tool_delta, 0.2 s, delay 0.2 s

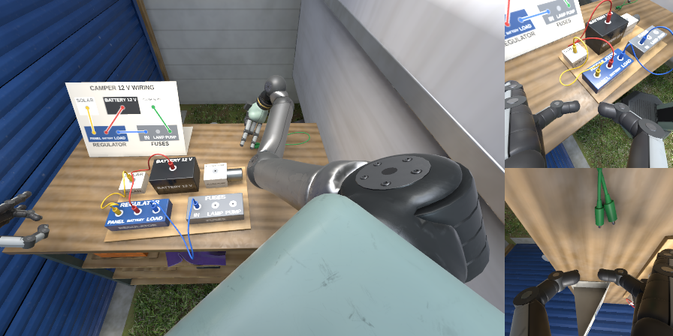R -28 595 678, -47 88 7, 4 10 -99, 24, tips 0 -21 129, 23 101 131, 0 20 130, -23 102 129. L -534 502 213, 43 69 58, 79 2 -61, 24, tips 0 22 129, 23 -99 133, 0 -20 131, -23 -103 129. Base. Head -41 52. Camera 682, 0 79 61, 100 0 0

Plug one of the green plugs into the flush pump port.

R558511513478485534501t500500500i500503497m500501500r500500500 L501500500500500500501t500500500i500496496m500500500r500500500 B500500500
